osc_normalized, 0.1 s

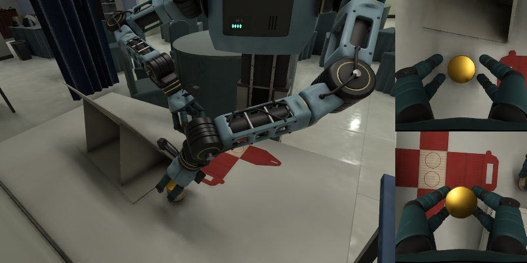R 299 -123 886, 3 48 -87, 100 -6 0, 30, tips 19 -23 130, 19 23 130, -19 23 130, -19 -23 130. L 491 -88 830, -5 -48 -87, -99 11 0, 55, tips 18 36 131, 19 -36 131, -19 -36 131, -19 36 131. Base. Camera 803 185 1277, -71 -42 -56, -47 88 -7

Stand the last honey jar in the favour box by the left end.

[0.000, 0.000, 0.000, 0.000, 0.000, 0.000, 0.72, 0.000, 0.000, 0.000, 0.000, 0.000, 0.000, 0.000, 0.000, 0.000, 0.000, 0.000, 0.000, 0.003, -0.001, -0.026, 0.000, 0.000, 0.000, 0.00, 0.000, 0.000, 0.000, 0.000, 0.000, 0.000, 0.000, 0.000, 0.000, 0.000, 0.000, 0.000, 0.000, 0.000, 0.000]
